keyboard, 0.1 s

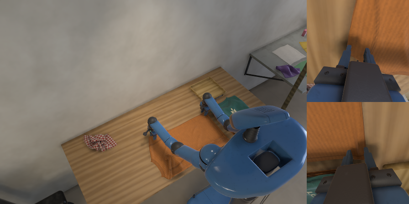R 402 1900 1445, 0 100 0, -54 0 84, 35. L -61 1900 1200, 0 100 0, 53 0 -85, 38. Base. Camera 2741, -2 77 64, 100 3 0

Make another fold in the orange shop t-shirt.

R> f4 L> a1 f4 w1
